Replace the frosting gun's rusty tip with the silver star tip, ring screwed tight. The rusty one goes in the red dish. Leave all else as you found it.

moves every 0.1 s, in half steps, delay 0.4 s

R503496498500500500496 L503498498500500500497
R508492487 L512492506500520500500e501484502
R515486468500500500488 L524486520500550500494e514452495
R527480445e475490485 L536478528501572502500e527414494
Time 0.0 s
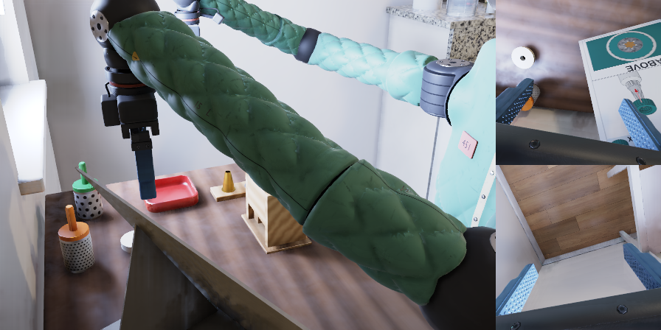C526 R460597600500600500525500403110e552595669 L465585411500600500526500403110e561583347

R537474423500500500492e470484477 L543476534501586502497e537392497
R540468414e465480473 L544474533500590500500e537392504
R541468408500498500491e460480470 L544476535500594500496e519436506
R541472408e457480466 L541478535502594499500e502480506
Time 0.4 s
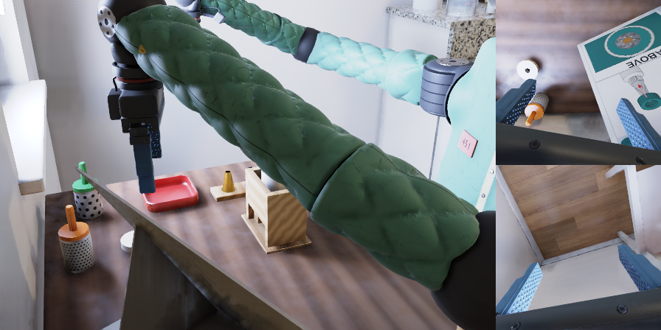C526 R463595593500600500525500403098e550593668 L469584415500600500493500400104e565572345

R540472407500498500492e459476465 L539482536502594499497e501478509
R540470410e465458466 L541480535500592500500e501480509
R544468409500500500492e473440468 L547476536500592500497e496492508
R546468408e472436463 L548478538500594500500e493496507
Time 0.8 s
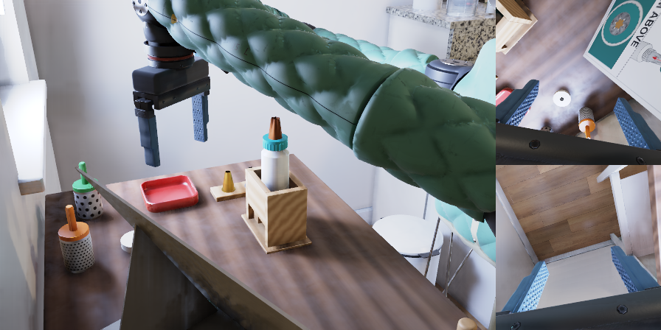C526 R472589574500600500526500403081e543588663 L478579423500600500431500428097e572556344

R543468407497500499492e472436459 L545482537500594500496e493496507
R543470410497498499500e467450455 L542488537500592500500e491498508
R543470410500498500492e461456447 L543488538500594500497e497488509
R541472408e460456442 L543488538502594499500e500482510
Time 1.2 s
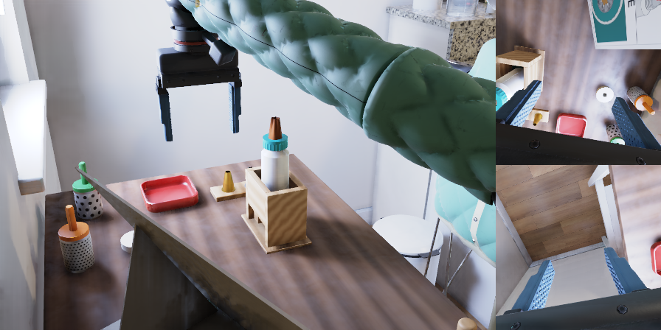C526 R480584555500600501526501404065e538576656 L487575431500600500401500489091e574552345

R542470413500500500496e460460442 L544490535500590500497e491498508
R537474426e464470447 L545492537500592500500e481516508
R526480443e471482457 L546496539500594500496e491498511
R516488467e482492474 L543498538500592500500e495490511
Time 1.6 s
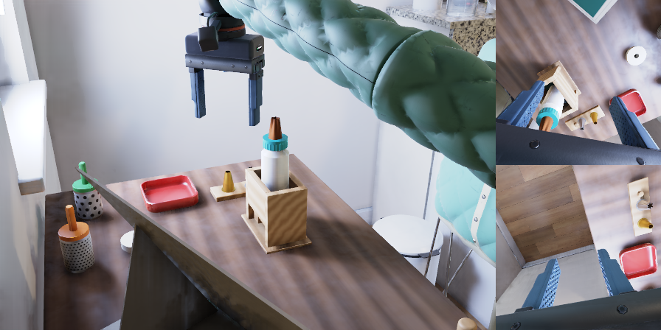C526 R489578535500600501527501404049e531565646 L496573440500600500417500556084e575549346

R510492486 L546494539500592500500e485506510
L542498537502586499500e475524510
L536500531502576499500e486504512
L525500519500552500500e501484509
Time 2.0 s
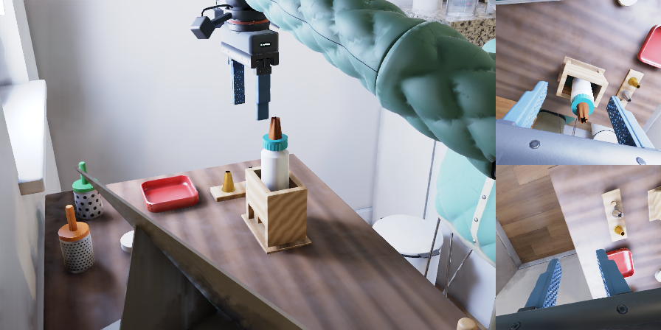C526 R494574523500600501527501404045e527560639 L504572447499600500465500594077e574548347

L515496507500522500497
L507496500500504500497
L503498498500500500497
hold
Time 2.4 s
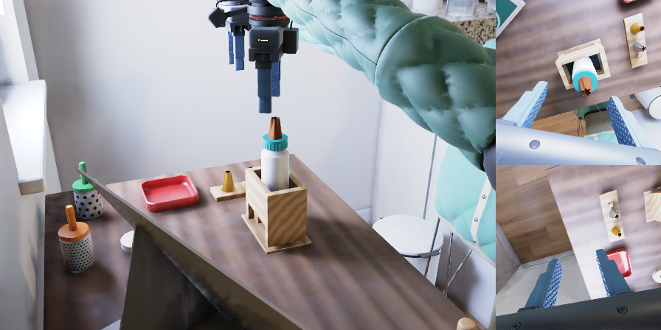C526 R495574523500600500527500404045e526559637 L512573455500600500528500596077e573546348

hold
hold
hold
hold
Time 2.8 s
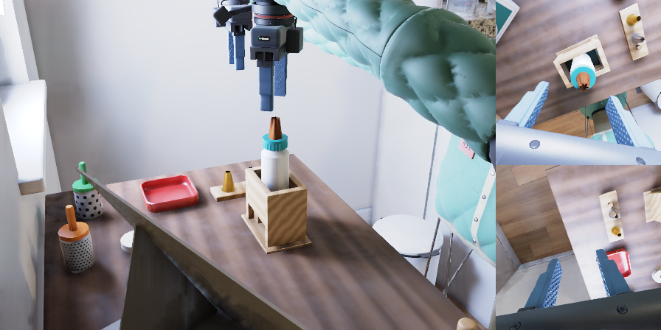C526 R495574523500600500527500404045e526559637 L512572455500600500530500595074e573546349

R503494498 L505496497
R505494497 L505494497
hold
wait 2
L504514502500504500497
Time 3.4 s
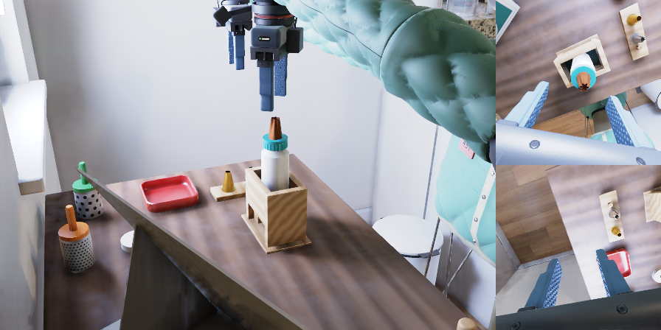C526 R495574523500600500527500404045e526559637 L513572455500600500530500596074e573546348

L503534505500510500500
R503496498 L503556508500516500500e484536494
L503568508500520500489e481544494
L503566505502520499500e482544495
L503552501501516502500e487538495
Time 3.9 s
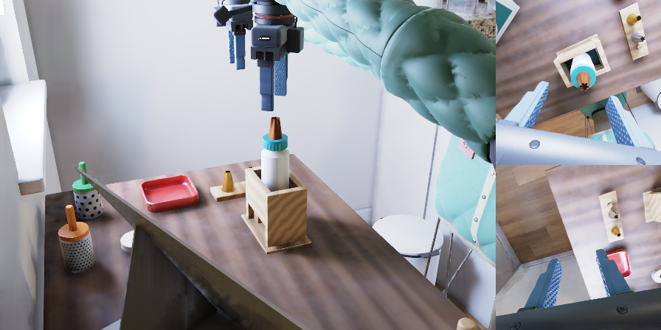C526 R495574523500600500527500404045e526559637 L513574455500600499532501595072e572548348

L503536501501512502500e489528498
L504522499
L504508499500502500500
L502500499500502500497
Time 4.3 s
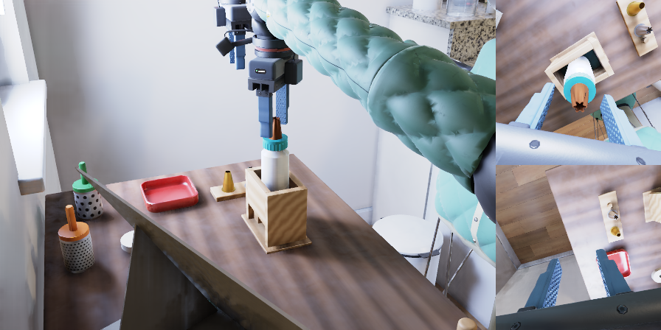C526 R495574523500600500527500404045e526559637 L513588457500600500544500590060e570555347

hold
L502498499500500500460
L503498498500500500460
L503498498500500500490
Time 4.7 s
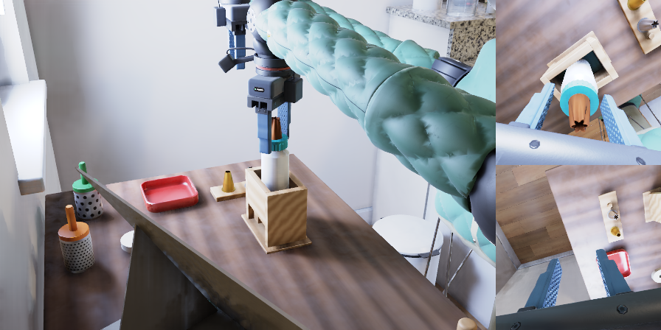C526 R495574523500600500527500404045e526559637 L513593457500600500548500588060e569557346

L503498498500500500490
L503498498500492500490
L502498499500452500500
L502498499502412499500e508478502
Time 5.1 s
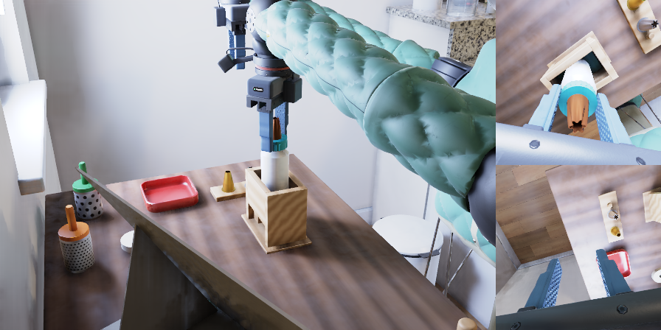C526 R495574523500600500527500404045e526559637 L513593457500600500549500587043e569557346

L503498498502392499500
L504498499500390500500e512466506
L503498501500388500500
L502496499501388502500e513466508
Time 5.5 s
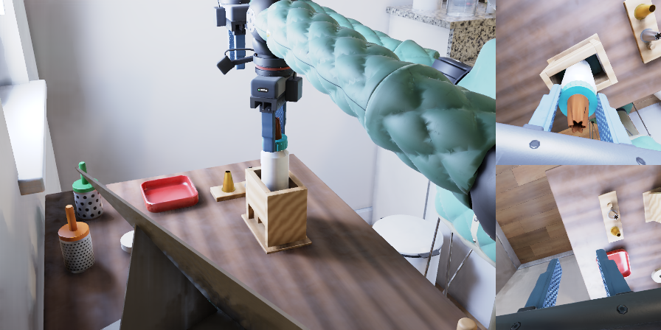C526 R495574523500600500527500404045e526559637 L513593457500600500526500597043e570556346

L502496499500388500500
L502498499500388500500e512462511
L502498499500388500500
L502498499499390503500e513462513
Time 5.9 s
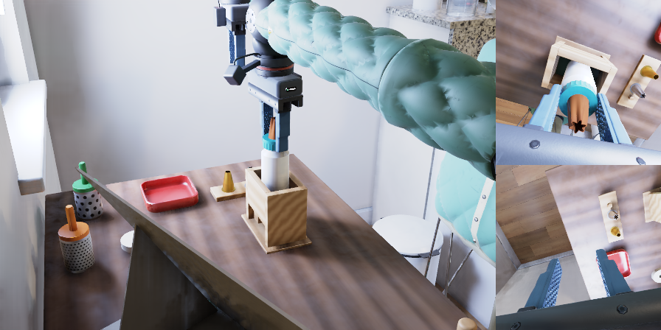C526 R495574523500600500527500404045e526559637 L513593457500600500447500585043e574548347

L502498499499390503500e516458516
L502498499500388500500
L502496499500388500500e514460520
L502496499500388500500e516454523
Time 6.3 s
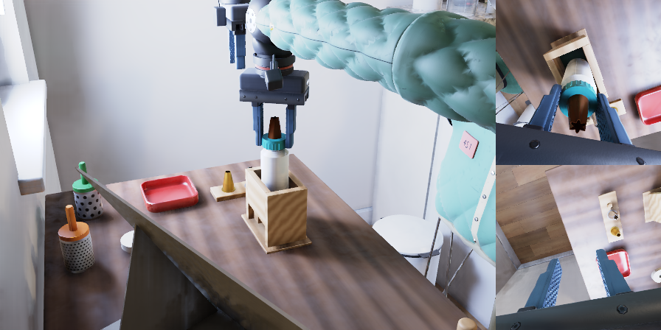C526 R495574523500600500527500404045e526559637 L513593457500600500400500507043e579536349

L502496499501388502500
L501496497499390503500e515456526
L501496497498386501500e517450532
L499496498500388500500e517450535
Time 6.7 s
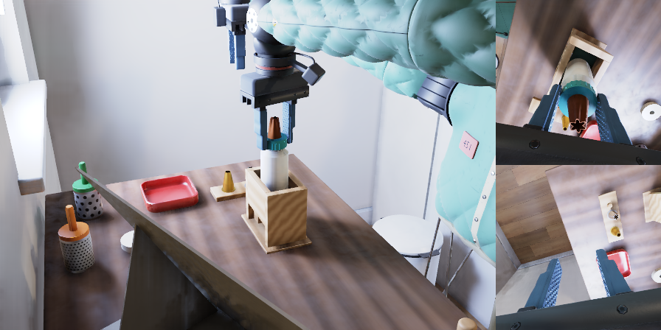C526 R495574523500600500527500404045e526559637 L513593457501600500428500430043e584526353

L501498497498388501500
L501498497498390501500e519448542
L501498497498388501500
L501498497498390501500e520446550
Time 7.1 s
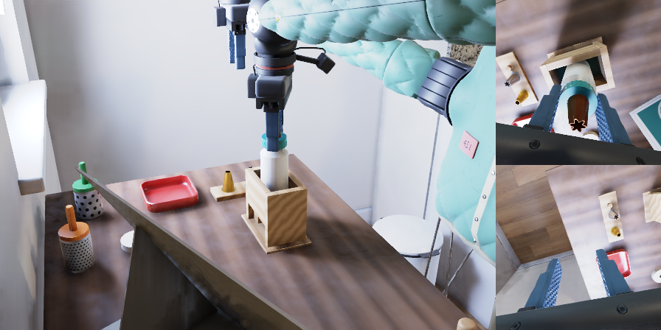C526 R495574523500600500527500404045e526559637 L513593457501600500493500400043e588518357

L502498496499388503500e523442555
L502498496499396503510
L502498496501434502500e509470538
L503498498501476502500
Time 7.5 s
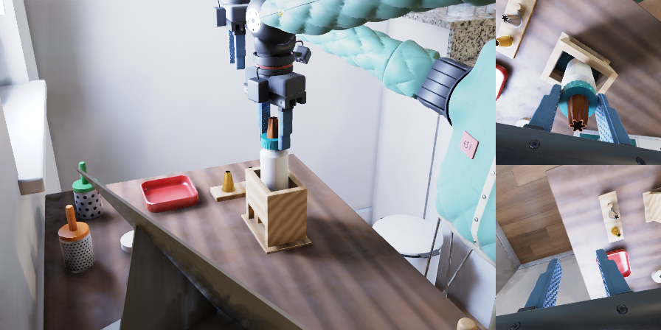C526 R495574523500600500527500404045e526559637 L513592457501600500569500428043e594506365

hold
L502498499498508501500
L503496501500548500500
L503496501500590500500e459556455
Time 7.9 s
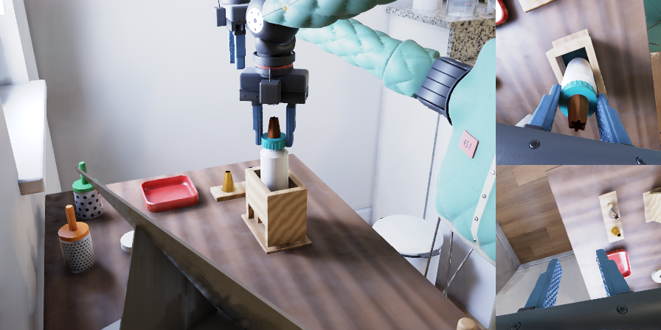C526 R495574523500600500527500404045e526559637 L513592457500600500598500481053e600495375

L502498496500608500500
L503498498500610500500e457564455
L504498499500612500500
L503498501500610500500e459562465
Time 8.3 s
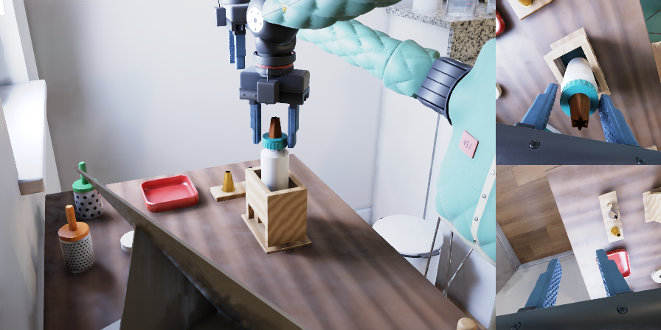C526 R495574523500600500527500404045e526559637 L513592457500600500585500448053e597500369

L503498501500612500500e461560471
L502498499500610500500
L503498498500608500500e463560474
L503498498500610500500e466554479
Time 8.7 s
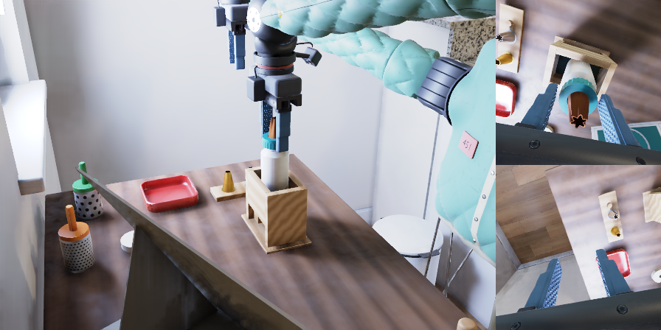C526 R495574523500600500527501404045e526559637 L513592457500600500519500402053e590513360

L503498498500612500500e466554482
L503498501500612500500
L503498501500612500500e468554488
L502498499500608500500
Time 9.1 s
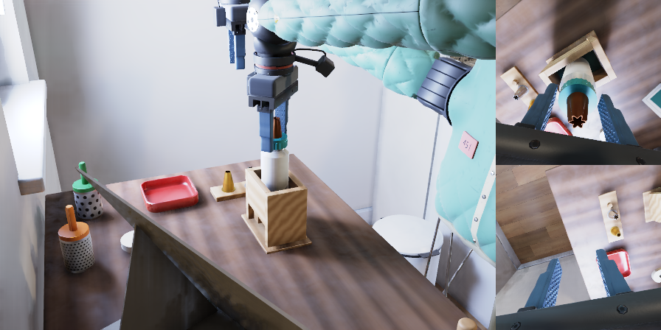C526 R495574522500600500527500404045e526559637 L513592457500600500440500420053e585524353

L503498498500608500500e472550490
L503498498500610500500
L503498498500612500500e474546494
L502498499500612500500
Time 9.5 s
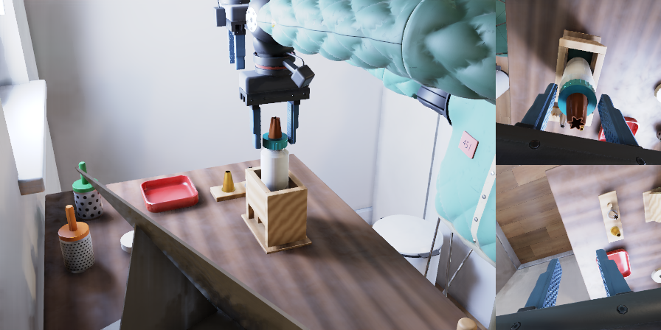C526 R495574523500600500527500404045e526559637 L513592457500600500400500491053e580535350

L503498501501610502500e475546495
L503500501500610500500
L503498498498610501500e476544500
L502498499500610500500
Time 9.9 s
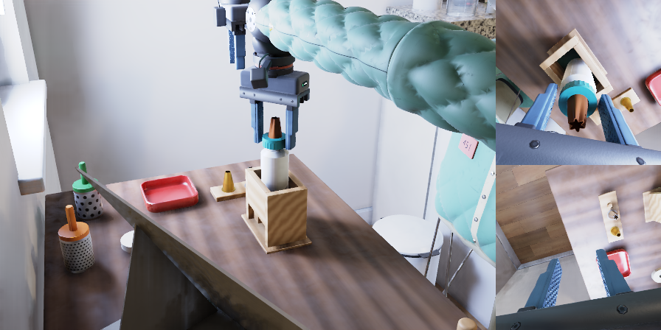C526 R495574523500600500527500404045e526559637 L513592457500600500426500568053e575544348

L504496499500610500500e477544501
L503498498500604500500
L503498498500564500500e487524502
hold
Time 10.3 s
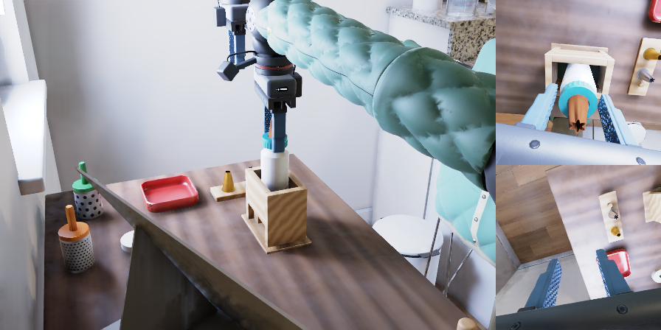C526 R495574523500600500527500404045e526559637 L513592457500600500500500600053e571553347

hold
L503498501501500502460
L502498499501500502460
L503498498500500500460
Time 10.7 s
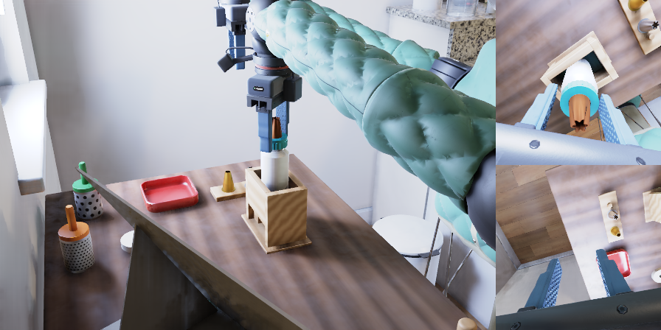C526 R495574522500600500527500404045e526559637 L513593457500600500548500587053e569557346

hold
L502496499500500500490
L502496499500500500490
L503496498500500500490
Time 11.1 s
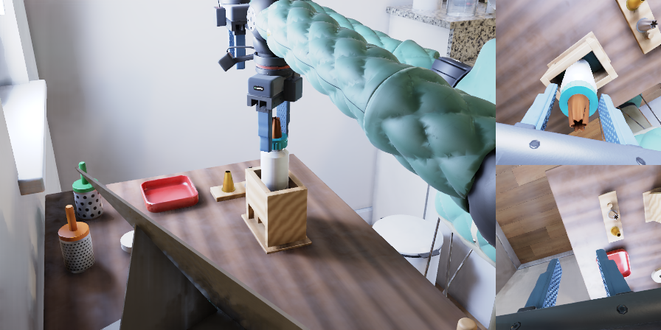C526 R495574523500600500527500404045e526559637 L513593457500600500549500587043e569557346

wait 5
L502496499500452500500
L502496499500406500500e506476505
L503496501500390500500
L503496501501388502500e513464505
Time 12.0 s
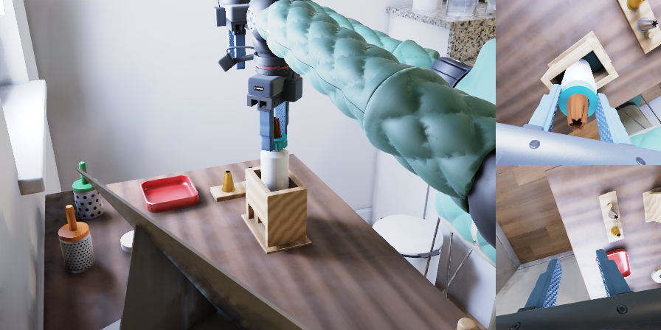C526 R495574523500600500527500404045e526559637 L513593457500600500549500587043e569557346

L502496499501388502500
L503496498503390501500e513468505
L502496499503388501500
L502496499501388502500e514464510
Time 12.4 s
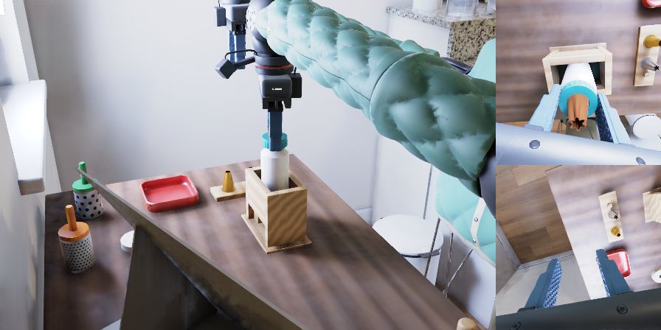C526 R495574523500600500527500404045e526559637 L513592457500600499475500597043e572550347

L502496499501386502500
L502496499501386502500e515462511
L502496499501388502500e515458514
L502496499501388502500e516458516
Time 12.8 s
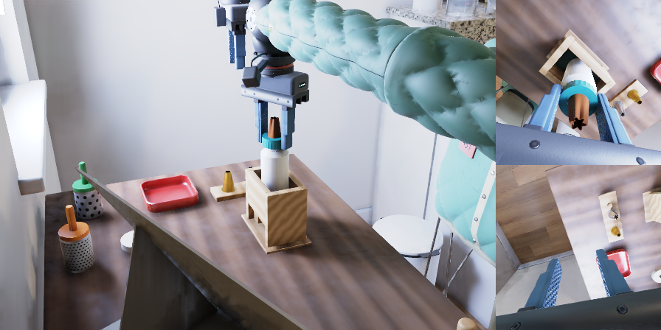C526 R495574523500600500527501404045e526559637 L513592457500600500412500547043e576541348

L502496499500388500500
L502496499500390500500e515458521
L502496499500390500500
L502496499498388501500e515454526
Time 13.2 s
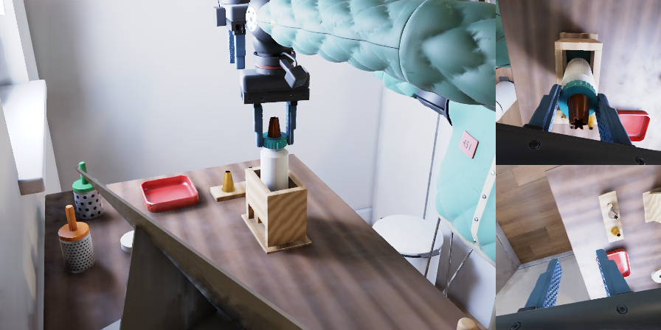C526 R495574523500600500527500404045e526559637 L513592457500600500406500465043e581531351

L501496497498388501500e518452529
L501496497499388503500e520450532
L501496497498390501500e519450535
L502496496500392500500e517450539
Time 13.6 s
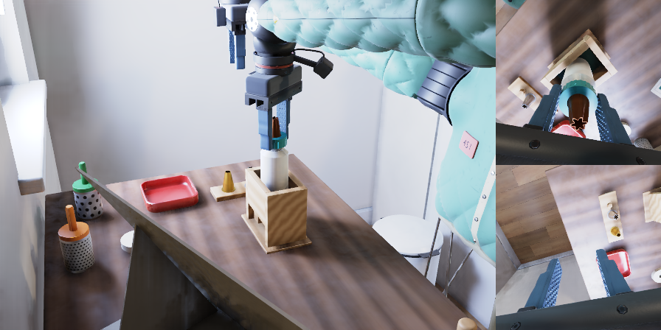C526 R495574523500600500527500404045e526559637 L513592457500600500463500407043e586521355

L502496496500392500500
L503496498498388501500e520446550
L502496499498386501500e522442557
L502498499499398503510
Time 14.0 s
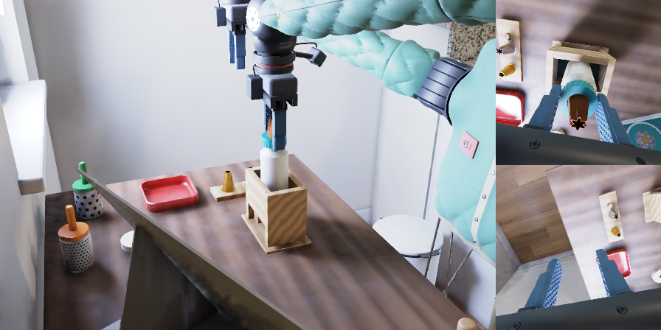C526 R495574523500600500527500404045e526559637 L513592457500600500544500410043e592509362

L503496498501434502500e509472535
hold
hold
L502498499499508503500
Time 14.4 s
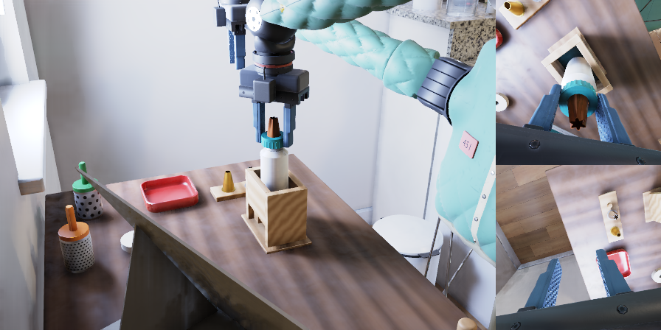C526 R495574523500600500527500404045e526559637 L513592457500600500596499471043e599497373

L503498501498546501500
L504498499500588500500e459554458
L503498498502610499500
L502498499500610500500e457564455
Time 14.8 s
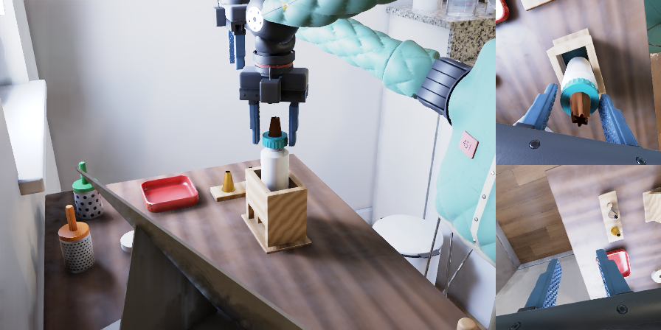C526 R495574522500600501527501404045e526559637 L513592457500600500598500478053e600495374

L502498499500610500500e458560463
L503498501500610500500
L504498499500610500500e461562468
L503498498500610500500
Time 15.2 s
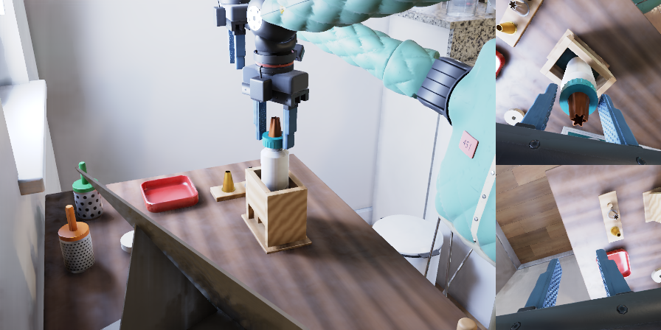C526 R495574522500600500527501404045e526559637 L513592457500600500565500424053e595504366

L502498499500610500500e464556479
L502500499500612500500
L503498501500612500500e466554482
L503498498500610500500
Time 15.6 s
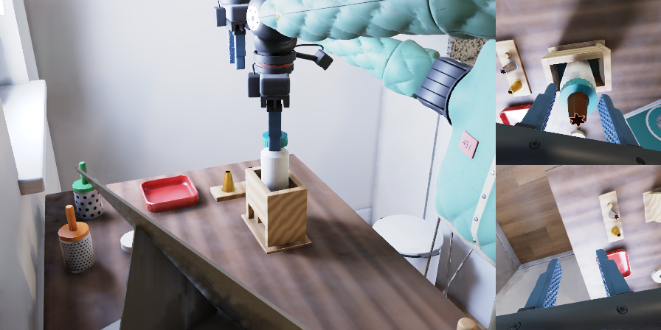C526 R495574523500600500527500404045e526559637 L513592457500600500479500402053e587519356

L504496499500612500500e469552487
L503498498500612500500
L502498499500610500500e472550490
L502498499500610500500
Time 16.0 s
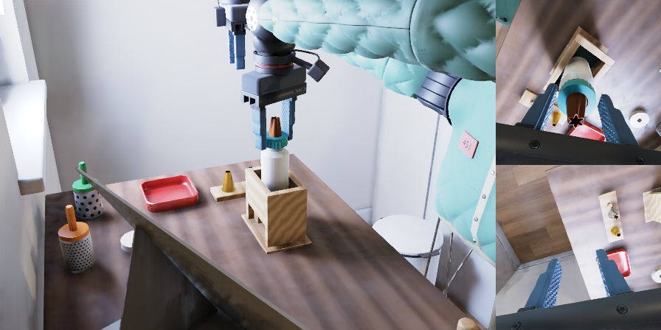C526 R495574522500600500527500404045e526559637 L513592457500600500418500442053e583527352

L503496501500610500500e474546494
L504498499500612500500
L503498498498610501500e475546495
L503500498500612500500e476546497
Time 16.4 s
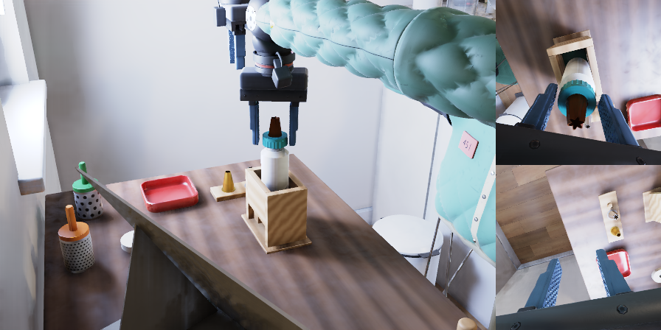C526 R495574523500600500527500404045e526559637 L513592457500600500405500532053e577540348

L502498499500612500500
L502498499500612500500e476548497
L503498501500612500500
L504498499500602500500e481538501
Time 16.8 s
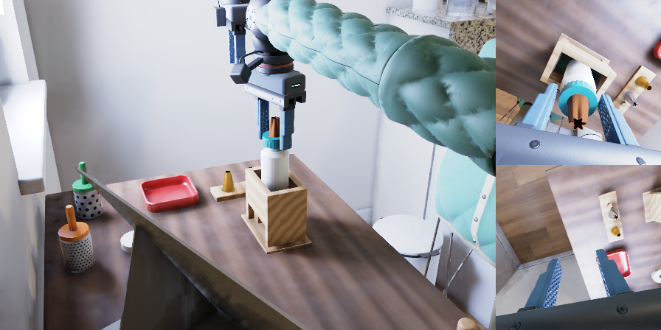C526 R495574523500600500527500404045e526559637 L513592457500600500460500592053e573549347

L503498498500564500500
L503496498
hold
L502498499501500502460
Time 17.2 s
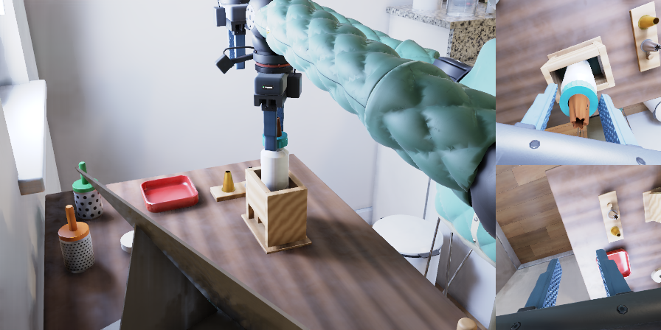C526 R495574523500600500527500404045e526559637 L513592457500600500539500592053e569557347

L502498499501500502460
L503498498500500500460
L503496498500500500460
L502496499500500500490
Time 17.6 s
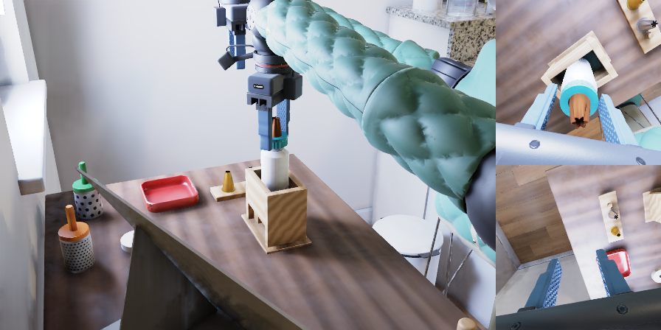C526 R495574523500600500527500404045e526559637 L513592457500600500549500587053e569558346

L502498499500500500490
L503498501500492500490
L503496498500454500500
L503496498500412500500e507478503
L503496498500392500500e512464504
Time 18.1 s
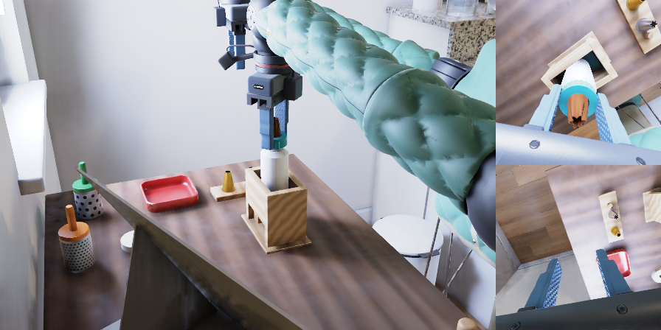C526 R495574523500600500527500404045e526559637 L513592457500600500549500587043e569558346

L503496501500390500500
L502496499501388502500e512468506
L502496499501390502500e515464507
L502496499501390502500
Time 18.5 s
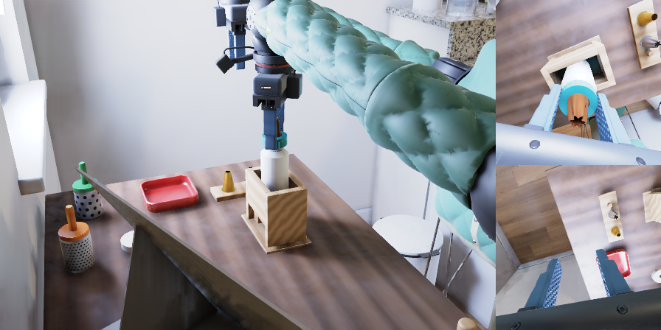C526 R495574523500600500527500404045e526559637 L513592457500600500506500600043e571552347

L502496499501388502500e513466508
L502496499501390502500e516462509
L502496499501388502500e517462510
L502496499501388502500e515462511
